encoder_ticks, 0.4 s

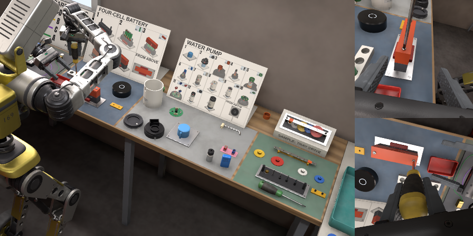R joints 99 2 -81 76 -83 101 -134, 433 56 238, 1 0 -100, -50 87 -1, 29. L joints 21 48 -25 108 -75 67 -60, 406 121 113, 7 -89 -46, -100 -8 0, 80. Torso joints 383. Base. Camera -790 -1109 1381, 67 33 -67, 53 -84 11
3180,2070,1125,2916,1100,3198,521,29,2288,2593,1768,3282,1199,2807,1371,80,383,0,0,2048

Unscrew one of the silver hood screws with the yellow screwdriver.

3187,2068,1129,2905,1112,3205,597,0,2288,2593,1769,3283,1199,2807,1371,80,383,0,0,2048
